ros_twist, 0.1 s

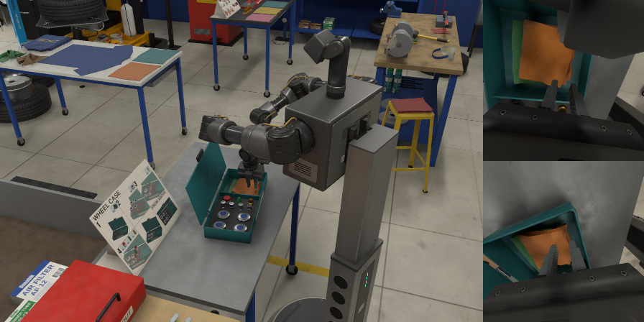R 485 -113 922, -7 16 -98, -92 -39 0, 23. L 451 -34 923, 7 -16 -98, -92 -39 0, 23. Base. Camera -663 1276 2168, 56 -62 -54, -75 -66 -2

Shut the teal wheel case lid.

right_twist: {linear: {x: 0.001, y: -0.003, z: 0.005}, angular: {x: 0.00, y: 0.00, z: 0.00}}
right_gripper: {position: 0.023}
left_twist: {linear: {x: 0.000, y: 0.000, z: 0.000}, angular: {x: 0.00, y: 0.00, z: 0.00}}
left_gripper: {position: 0.023}
cmd_vel: {linear: {x: 0.000, y: 0.000}, angular: {z: 0.00}}
